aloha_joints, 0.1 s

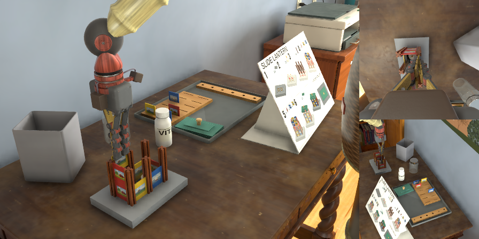R joints -24 61 20 49 0 51 -44, 736 319 144, -1 -1 -100, 93 -37 0, 2. Torso joints 399. Base. Camera 350 1041 629, 27 -85 -45, -96 -28 -3
[-0.424, 1.057, 0.342, 0.856, -0.002, 0.886, -0.761, 0.01, 0.399, 0.000, 0.000, 0.000]

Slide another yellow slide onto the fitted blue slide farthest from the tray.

[-0.423, 1.057, 0.343, 0.856, -0.002, 0.885, -0.763, 0.12, 0.399, 0.000, 0.000, 0.000]
